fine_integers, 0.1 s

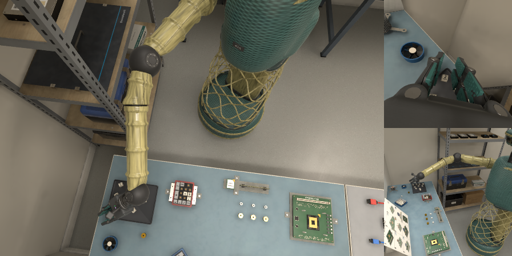R 1117 7 67, 70 -30 -65, -39 -92 1, 28. Base. Camera 874 268 1109, -26 -21 -94, -62 78 0
111741,665,6747,26503,-5330,12284,2829,0,0,0

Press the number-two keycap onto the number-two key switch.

111762,645,6679,26503,-5336,12295,2829,7,0,-5
